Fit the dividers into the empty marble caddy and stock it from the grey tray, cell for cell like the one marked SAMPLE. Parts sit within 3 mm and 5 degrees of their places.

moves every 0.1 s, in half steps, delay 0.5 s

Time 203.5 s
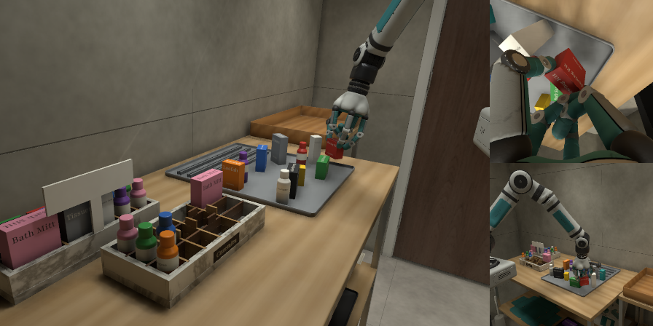C519 R575564492477597489541500409043t500454646i480507593m512518649r488518649l514505620e616428435

R456460437519434505500
R447474425523420508500
R446486422525414508500
R449490425525414508500
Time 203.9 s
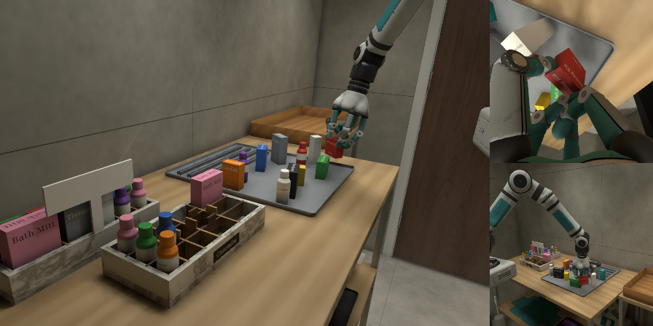C519 R574561491476596490545502411043t500454646i480507593m512518649r488518649l514505620e616425432

R452490428523414506500
R454490430523414506500
R453492432523414506500
R455492433524414504500
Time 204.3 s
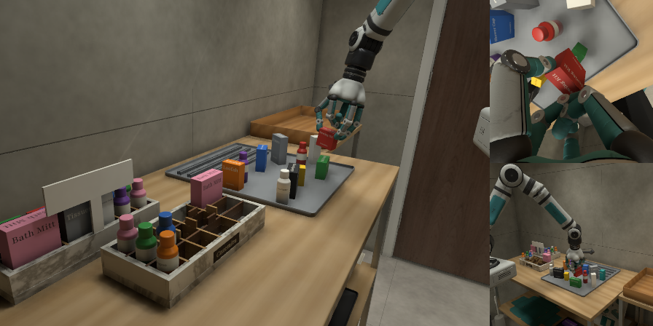C519 R564554477477597492583516446043t500454646i480507593m512518649r488518649l514505620e614419420

R457492435524414504500
R458492438524414504500
R458490440524412504500
R458492438524412502500
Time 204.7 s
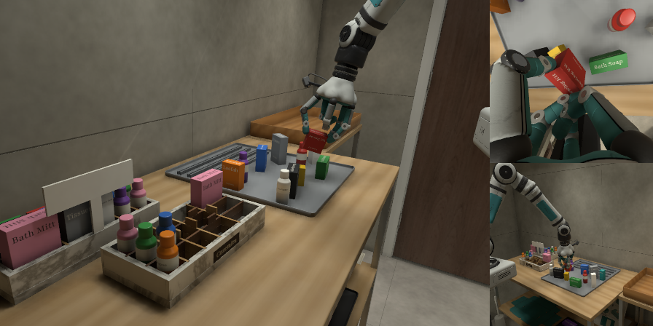C519 R553552462477597495596524511043t500454646i480507593m512518649r488518649l514505620e612416411

R458492438525414500500
R458492440525414500500
R460492440523414500500
R460492440523414500500
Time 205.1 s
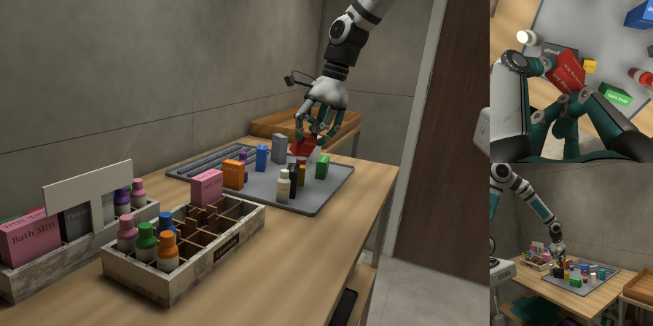C519 R543551448477597498567517572043t500454646i480507593m512518649r488518649l514505620e610414404

R460492440523414500500
R460492440523414498500
R458492440524414496500
R458490438524414496500
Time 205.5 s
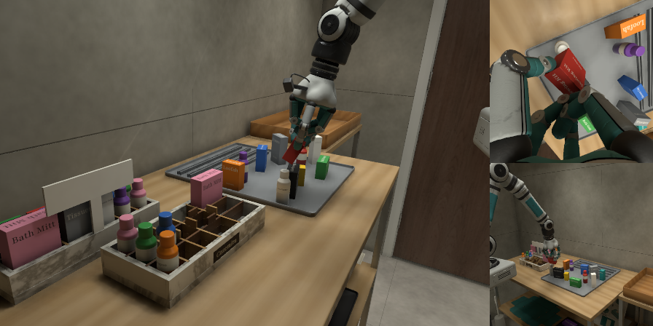C519 R534549434477597502508500600043t500454646i480507593m512518649r488518649l514505620e608414398

R458490438522414495500
R456492437522414495500
R456492437524414496500
R455492435524414494500
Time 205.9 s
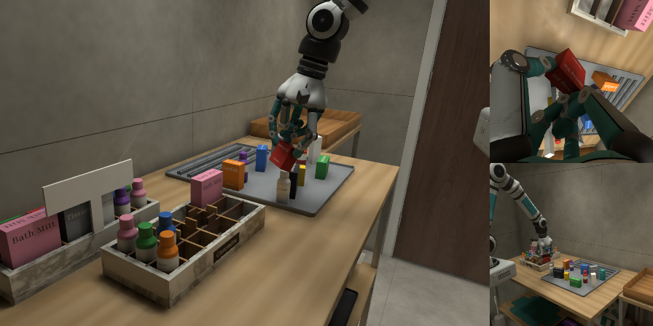C519 R524548421477597505445483582043t500454646i480507593m512518649r488518649l514505620e605414394

R454492430523414491500
R452492430523414491500
R450494427522414493500
R450502427522416493500
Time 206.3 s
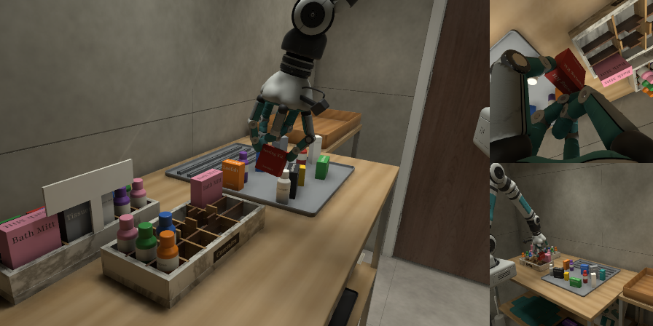C519 R514546407477597507407476527043t500454646i480507593m512518649r488518649l514505620e600415389

R452514430521422491500
R461532443517436492500
R473544460514452495500
R487544478507474498500
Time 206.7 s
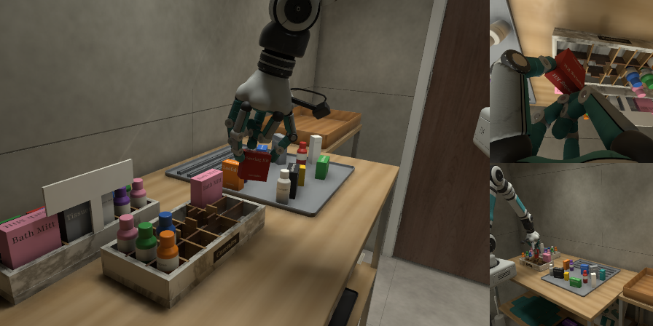C519 R503545392478597511410484460043t500454646i480507593m512518649r488518649l514505620e594418383

R496536493
R502520499
R502504500500500502500
hold
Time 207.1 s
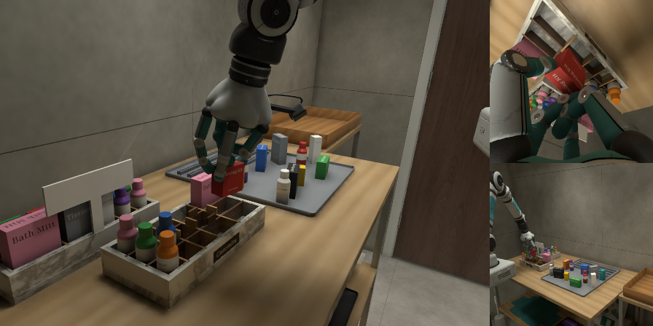C519 R493550377478597513443498418043t500454646i480507593m512518649r488518649l514505620e584425377

hold
hold
hold
R503498503
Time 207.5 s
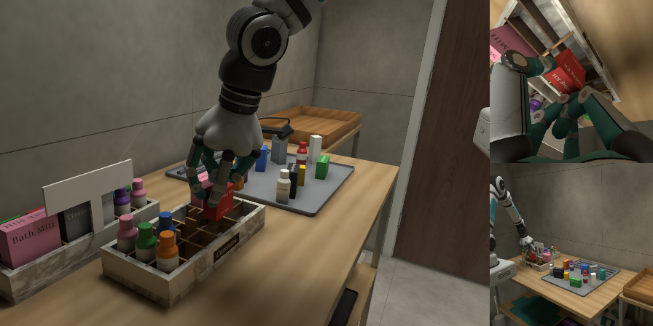C519 R491557375478597513449500414043t500454646i480507593m512518649r488518649l514505620e581428376

R505498505
hold
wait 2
R505516503499500498500
R507536506497500497500
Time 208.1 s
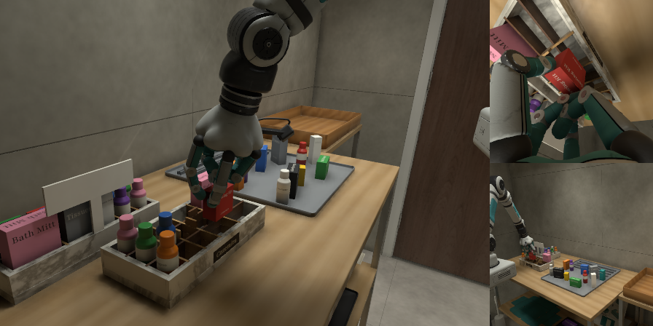C519 R491557376477597513449499414043t500454646i480507593m512518649r488518649l514505620e581428376

R505552505
R503554503
R502546500
R502530500
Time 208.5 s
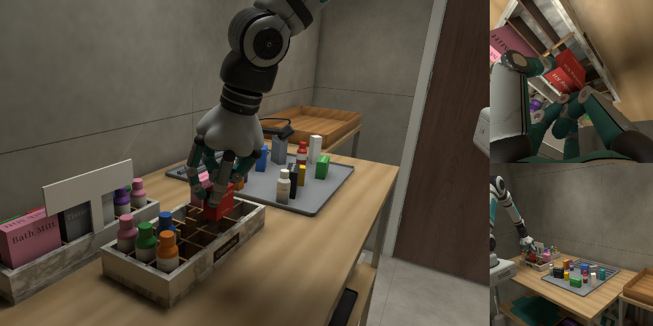C519 R492558376478597512449500414043t500454646i480507593m512518649r488518649l514505620e580428377

R504514501
R504506501t500499501m500499500
hold
Rm502499501r502497499
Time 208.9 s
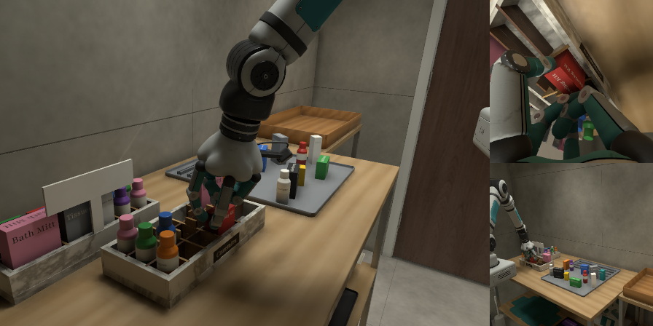C519 R492570377479597512449499414043t500454646i480507593m512518649r488518649l514505620e574434376

Rt500503500m502500501r501499500
R503500505t500506499
R503496503500498500500t500509498r500499500
R506494500498492500500
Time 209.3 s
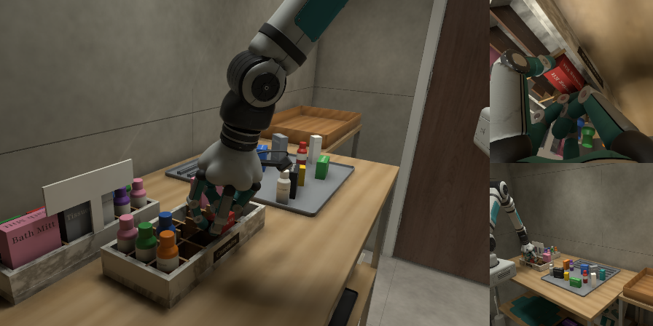C519 R492571376478597511449499414042t500451647i480507593m510516648r488516648l514505620e573434376

R509494498498488501500
R506496500498492501500t500500499
R504500501m500497499
R502502500t500501499m500498499
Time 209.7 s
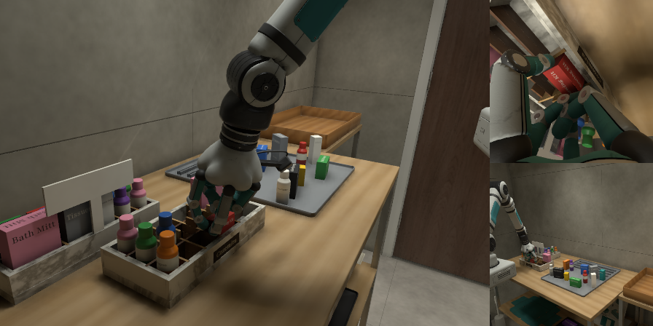C519 R492571376478597511450498414042t500452647i480507593m510517648r489517649l514505620e574434376

Rt500503500m500499500
Rt500506500
Rt500508500
hold
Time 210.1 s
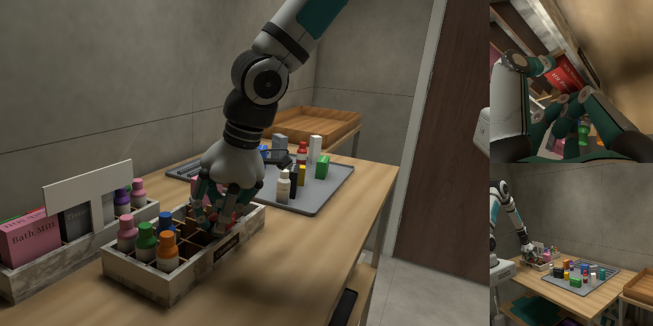C519 R493571376478597508455497411044t500452646i480507593m511518649r489517649l514505620e574433377

hold
R502502500t500490500m502503500r498503500
Rt500489501
Rt500488501
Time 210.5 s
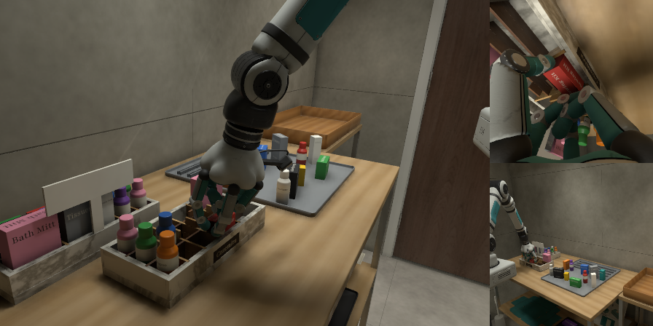C519 R493571376478597508455497411043t500453647i480507593m510518649r488517649l514505620e574433377

Rt500491499m503503500r498502501
Rt500497499
Rt500500499m504504501
Rt500502500m505506503
Rm505506503
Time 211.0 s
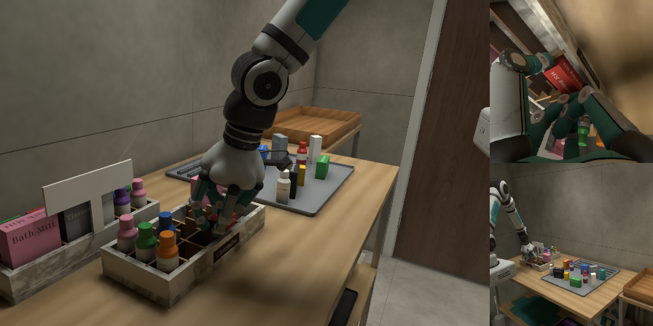C519 R493571376478597508455497411050t500445648i480507593m510518647r487519649l514505620e574434377

Rm505506503
Rm505506503
Rm505506503
Rm506506503
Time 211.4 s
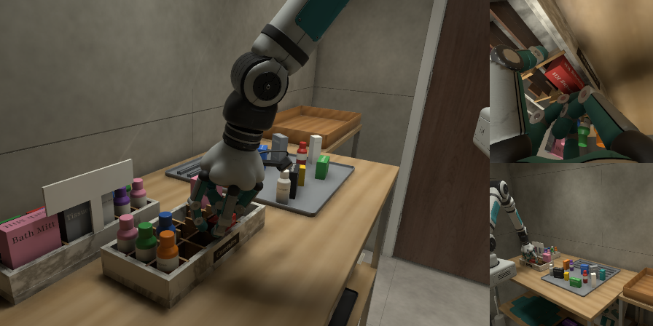C519 R493571376478597508455497411056t500440647i480507593m511519647r486521650l514505620e574434377

Rm506506503
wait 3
R502502499502500500500m507505503
R501502496506502501500m507505503
R501502496508502502500m507505503
Rm507505503
Rm506505502
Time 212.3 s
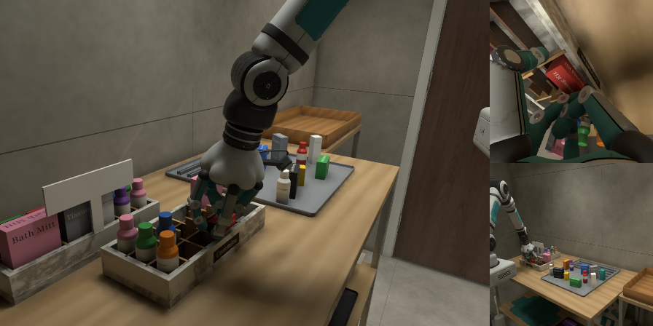C519 R493571376477597508455497411057t500441647i480507593m513522649r486521650l514505620e574434377

hold
hold
Rt500512500m504500500r504494498
hold
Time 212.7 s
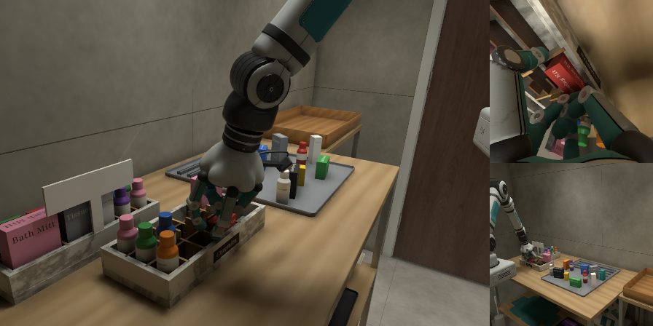C519 R492571375477597512454499411057t500441647i480507593m513521648r486521650l514505620e574434376

Rr504494498
R504500501m504501500r502496498
Rt500505499r504494497
Rt500506498r504493497
Rt500507498r504493496
Rt500507498m503500500
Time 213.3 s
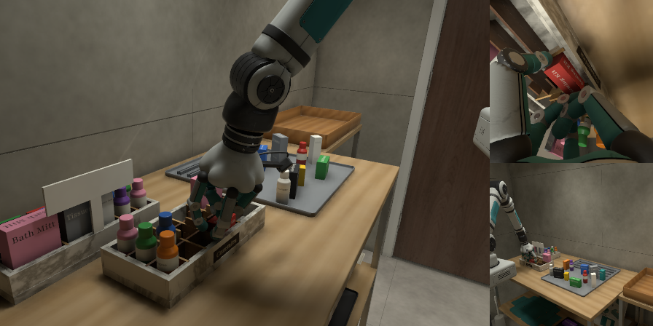C519 R492571375477597512454499411047t500451647i480507593m513521647r488516648l514505620e574434376

Rt500509498r503492497
Rt500510498r502492497
hold
hold
R502494500
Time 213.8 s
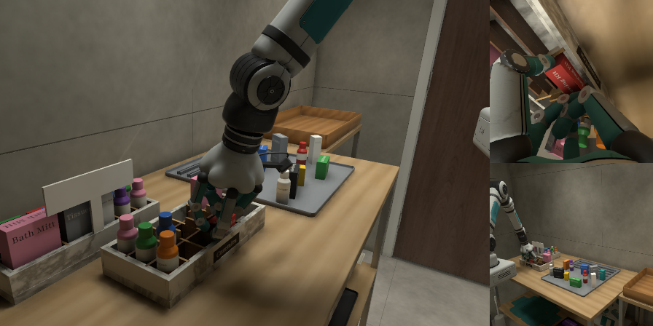C519 R492571375477597512454500411045t500452646i480507593m513521646r489516648l514505620e574434376

R502492500
R498494508498504500500t500499501r502496498
R496496516496506499500r503495497
R499500512t500499500r503493497
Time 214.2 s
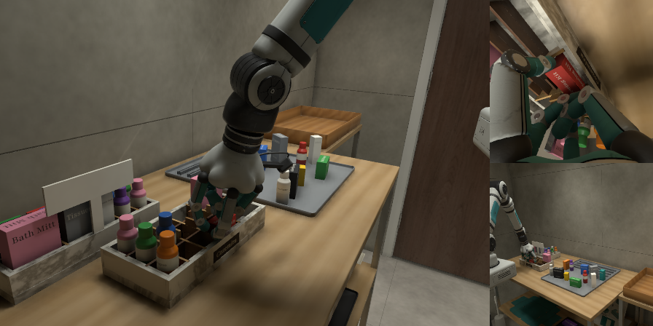C519 R493571375477597512454500411045t500454646i480507593m514521646r489516648l514505620e574434376

R500502506t500502499r503492497
R502502500500502500500t500505498r502492496
R502502500t500507498r502493497
hold
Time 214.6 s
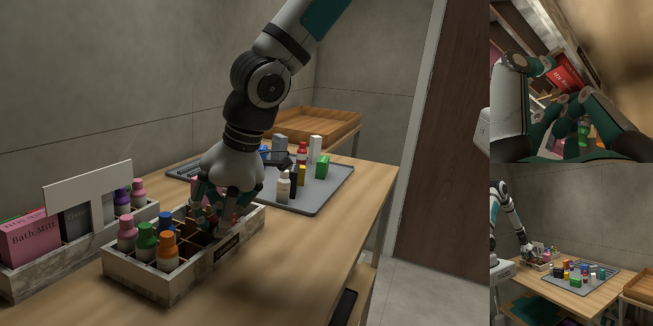C519 R492571376477597511452499412046t500452647i480507593m516521646r489516649l514505620e574434376

Rt500503500r500499499
Rt500506500m502501500r501498498
Rt500509500r501497498
Rt500495500m502502500r497502500
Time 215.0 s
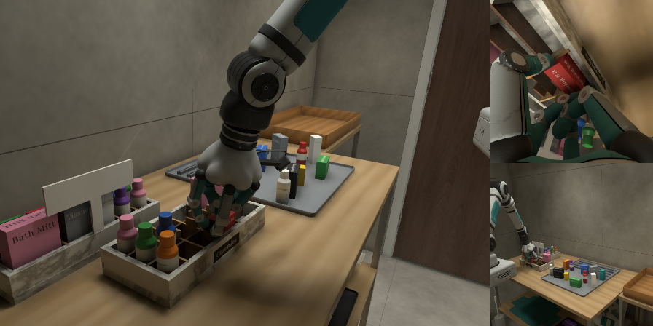C519 R492571377478597511451499413045t500450647i480507593m516520646r490514647l514505620e573434377

Rt500489500m502503501
Rm503504501r496501500
Rt500491500m503505502r498503500
Rt500498500m504505502r498503500
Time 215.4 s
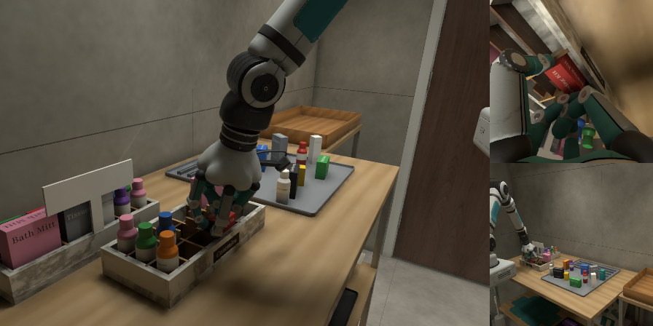C519 R492571377478597511451499413046t500452647i480507593m516520645r489516648l514505620e573434377

Rt500501500r499504500
Rm503503502
Rm503502502
Rm502500502
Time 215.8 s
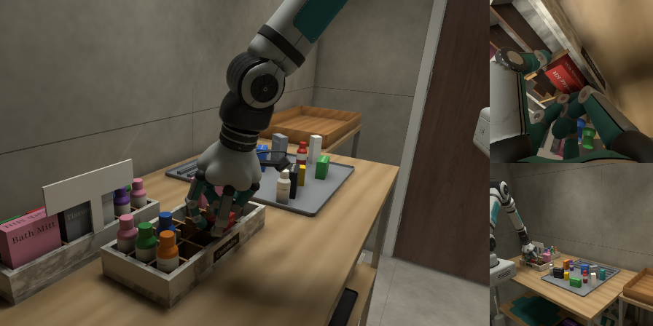C519 R492572377478597511451499413055t500443647i480507593m516521645r486518648l514505620e573434377

hold
Rm502500502
Rm502501501
Rm503502501
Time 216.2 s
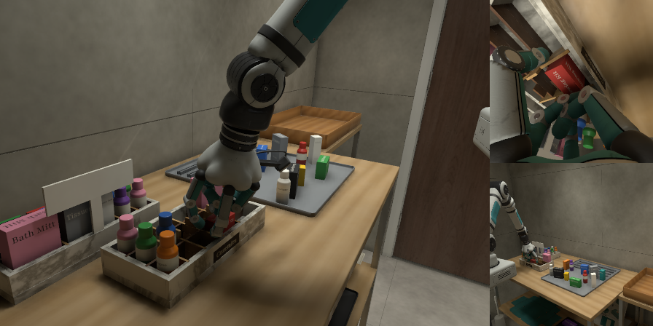C519 R492571377478597511451499413058t500442647i480507593m517522645r485522648l514505620e573434377

Rm503503501
R503500503m504504501
Rm504504501
R502498499502506500500
R501498496504512501500m503504502
R500500498504510501500m502502502
Rm500501501
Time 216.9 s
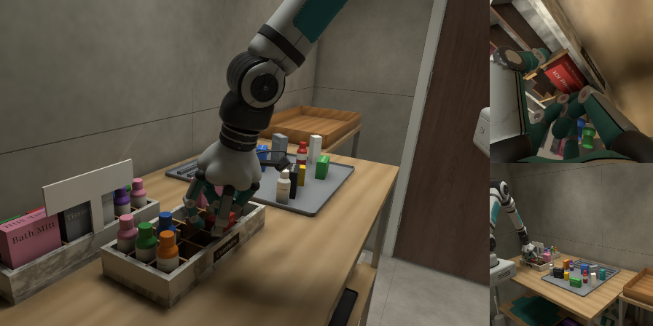C519 R492571377478597511451498413058t500443647i480507593m517521645r485522648l514505620e573434377

Rm498498500
Rm496497500
Rt500506500r502497501
Rt500510500m497498501
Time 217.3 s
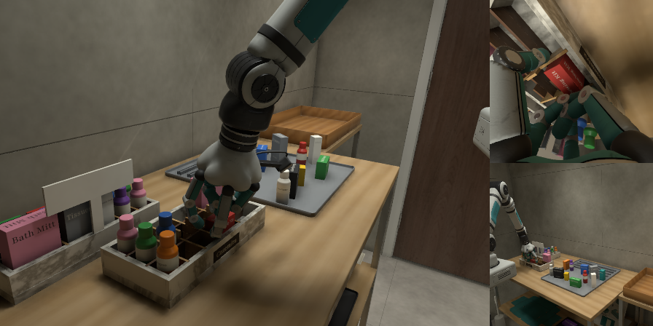C519 R492571377478597514446500416060t500443647i480507593m519524646r485522648l514505620e573435376

Rm498497501
Rr503496499
Rm498497501r503495499
Rm499497500r503495498
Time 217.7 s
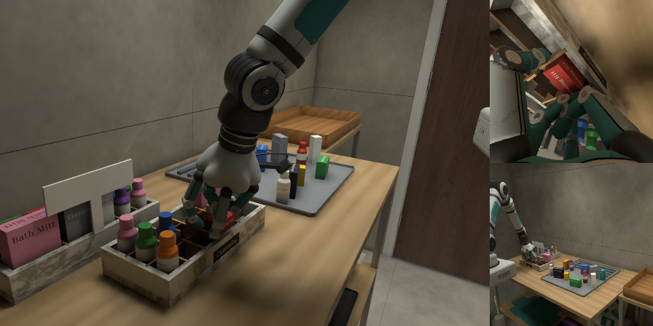C519 R492572377478597514445500416058t500443647i480507593m516522646r485522648l514505620e573435376

Rt500503499m499496500r503494498
Rt500504498m499496500
Rt500505498r502495498
Rt500506498m499495500
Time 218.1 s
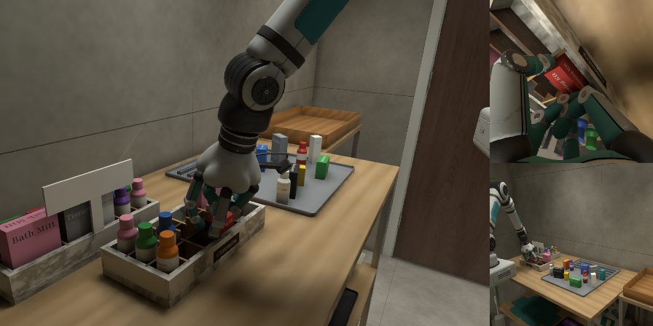C519 R492572377478597514446500416047t500452647i480507593m514520648r487518649l514505620e573435376

Rt500508498m499495499
Rt500509499
R503500503
hold
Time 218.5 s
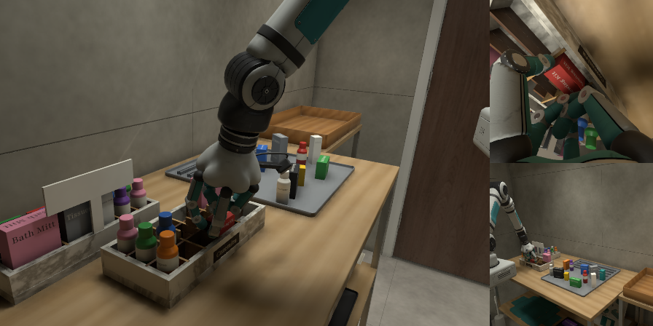C519 R492571377478597514446500416045t500452646i480507593m513519649r489517648l514505620e573435376

R503496503
R503492503
R502494500493498494500
R503494497486496488500t500498500
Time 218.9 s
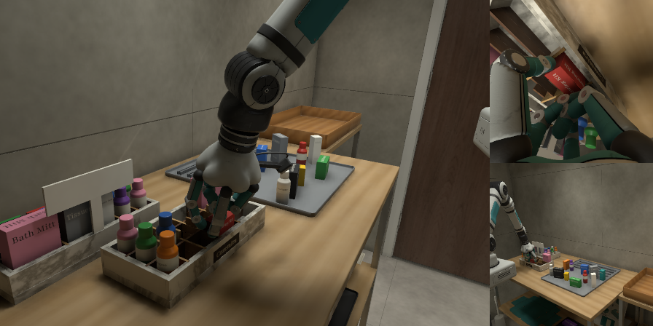C519 R492571376478597514446500416044t500454646i480507593m513518650r489518648l514505620e573435376

R502498499490496491500t500497501
R502500499t500497500m499496499
R502502499t500501500
R502502500t500505498m499497500
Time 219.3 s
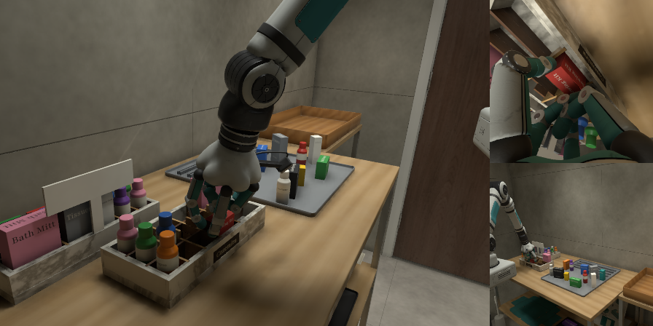C519 R492571377479597513446500416044t500455646i480507593m513519650r489518649l514505620e573435376

Rt500508499
hold
hold
Rt500505500
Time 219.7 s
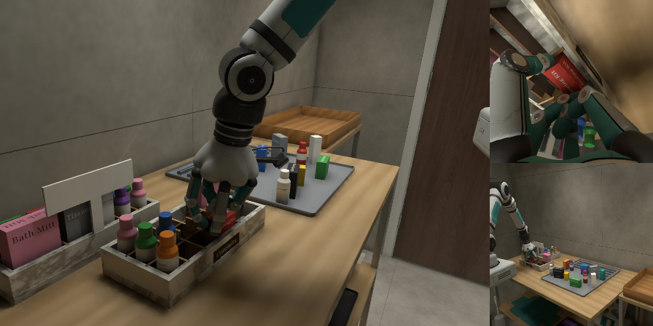C519 R492571376484598507447498415043t500449647i480507593m513515649r489515648l514505620e572435377

Rt500492500m502503500r498503500
Rt500489500
Rt500489500
Rm502503500r498503500
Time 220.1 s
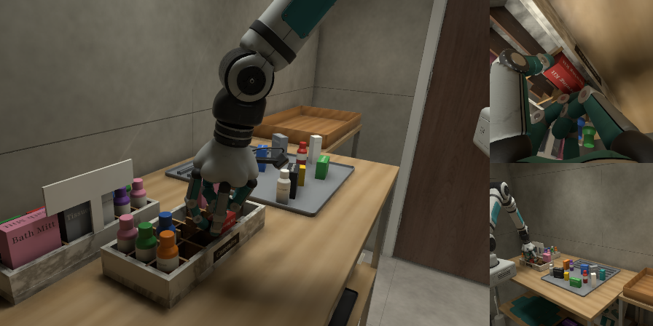C519 R492571376484598507447497415042t500451647i480507593m513514649r490515648l514505620e572435377

Rt500500499m503503501r498503500
Rt500503500m503504501r498503500
Rm505506503r498503501
Rt500502500
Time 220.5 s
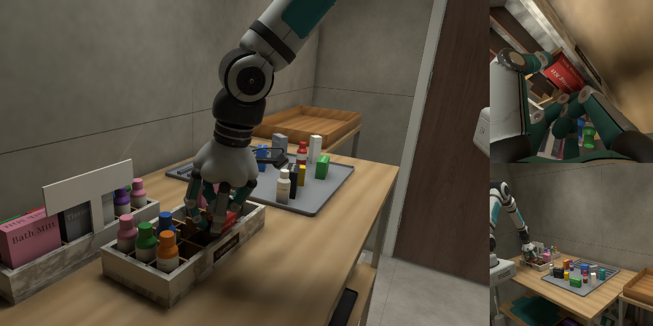C519 R492571376484598507447497415049t500442647i480507593m513515648r488517647l514505620e572435377

Rm506506503
hold
hold
R502498500m506506503
R504494501498500500500
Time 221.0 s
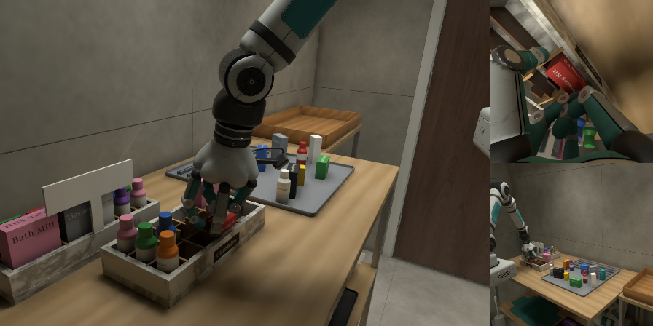C519 R492571376484598507447498415055t500442647i480507593m514517648r485521648l514505620e572435377

R504494501496496491500m502504501r499501500
R504498501494494482500m502503500
R502502500491492479500m501503500
R502500500491492479500m500501499r500500499
R502500500m499498499
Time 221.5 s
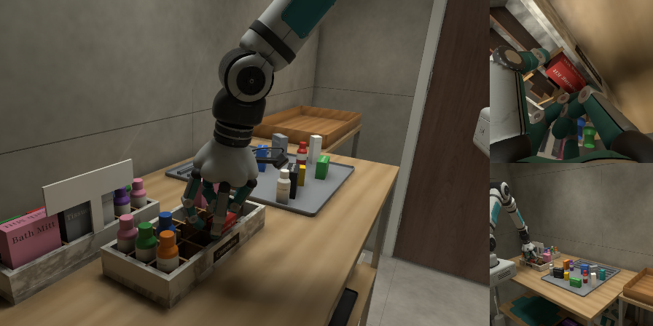C519 R492571376484598507447497415058t500443647i480507593m518521650r485521648l514505620e573435377

R502500500
R504500501500500500500m499500499r499501500
R502498500m500503500r499501500
Rm501503500
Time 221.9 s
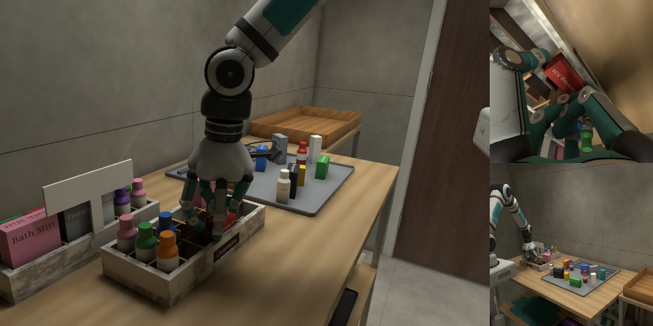C519 R492571376498600501452500412060t500443647i480507593m518524650r484522648l514505620e569439379

Rm501501500
Rt500508500m496495498r502497501
Rt500510500m498497500
Rm498497501
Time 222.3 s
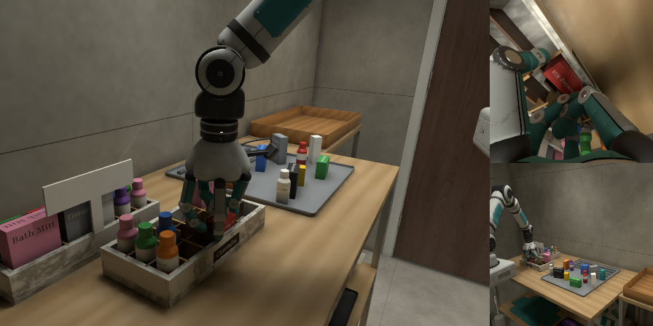C519 R493571375500600500452500412060t500443647i480507593m517523649r484523647l514505620e568440379

Rm498497500r502497500
Rm497496499r502496500
Rt500503499m496495498r502496499
Rt500505499m496495499r503496499
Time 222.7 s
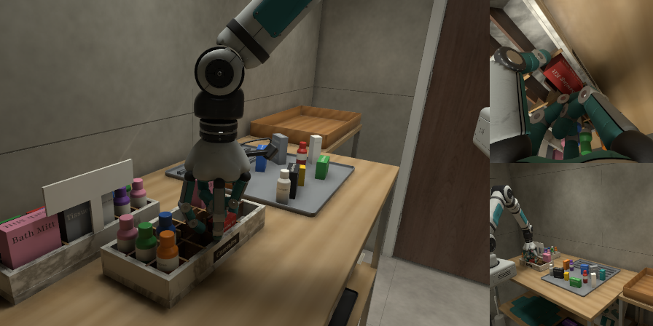C519 R492571375500600501452500412053t500449647i480507593m516521648r485521648l514505620e568440379

Rt500506498m496495498r504495498
Rt500506498
Rt500507498
Rt500507498m498496498r501496499
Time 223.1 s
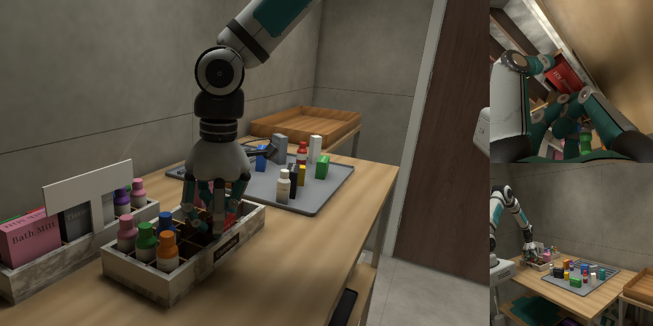C519 R492571375500600501452500412046t500452647i480507593m514518649r487518648l514505620e568440379

Rt500508499m499496499
Rt500508499
hold
R504494501
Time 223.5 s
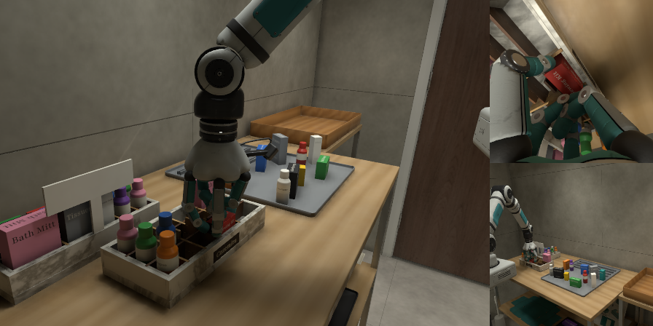C519 R492571375500600501452500412043t500453646i480507593m512517648r489517648l514505620e568440379

R501492502
R500492506500504502500
R501496511499506506500
R502500507
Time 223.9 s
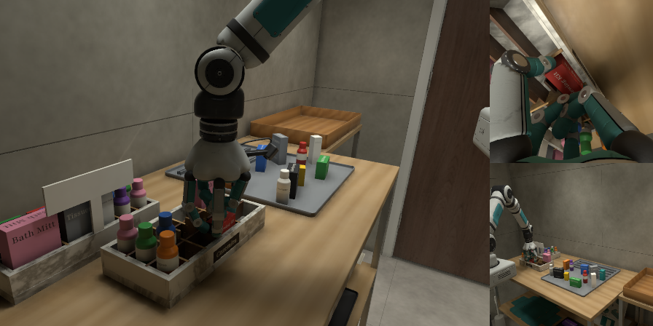C519 R492571375500600501452500412043t500454646i480507593m512518649r488517649l514505620e568440379

R503502503500502502500
R502504500
hold
R503500503
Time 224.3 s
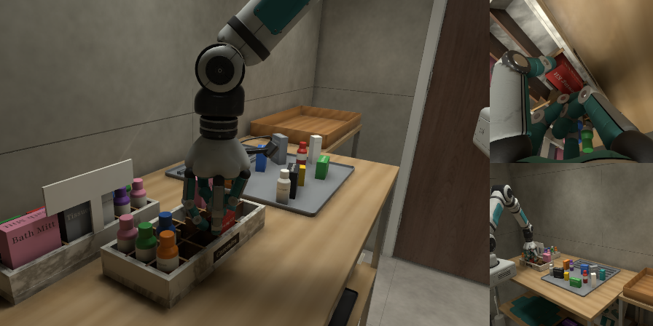C519 R492570376498600500450499413043t500454646i480507593m512518649r488518649l514505620e569439380

hold
R502500500
hold
Rt500489500m502503500r498503500
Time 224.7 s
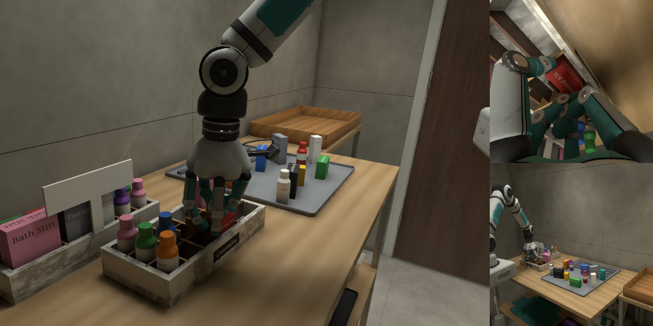C519 R492571377497600500450498414043t500454646i480507593m512518649r488518649l514505620e569439380

Rt500488501
Rt500487501
Rt500493500m502503500r498503501
Rt500500499m503503500r499502500
Rt500503499m503504501r499501500
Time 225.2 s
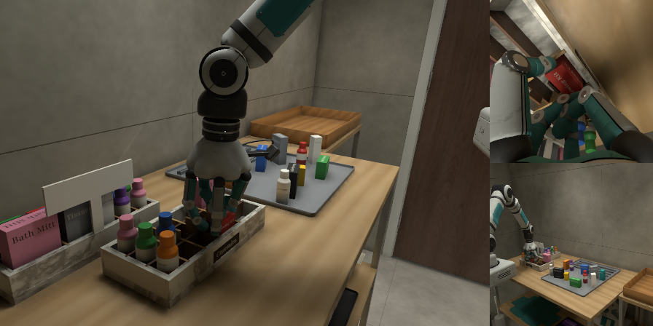C519 R492571377497600500450498414043t500454646i480507593m512518649r488518649l514505620e569439380

Rm501502501
Rm500500501
Rm500499499r499500499
Rm501500499
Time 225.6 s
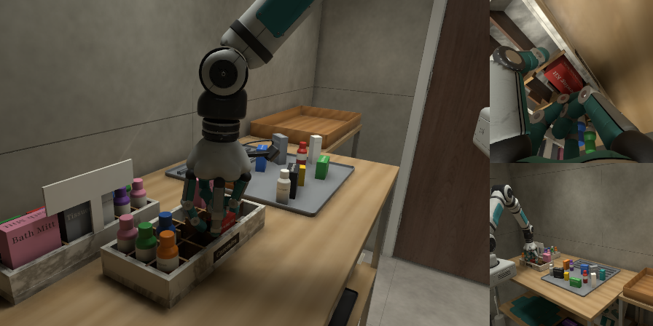C519 R492571377497600500450498414057t500440647i480507593m514521648r486521649l514505620e569439380

Rr499501499
hold
Rm501501499r499502499
R504496501t500499500m501501499
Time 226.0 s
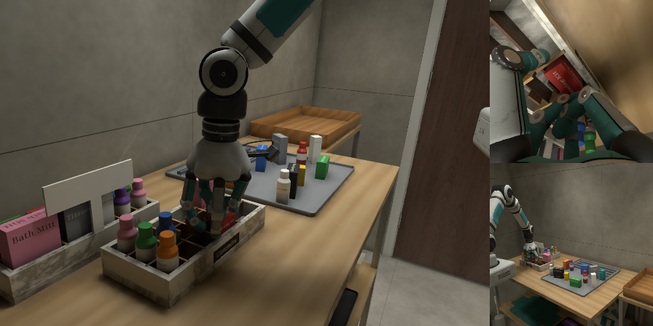C519 R492572377497600500450498414057t500443646i480507593m515523649r485521649l514505620e569439380

R504484501r499501499
R502468500
R501456502
R505452505
R514450518500506500500
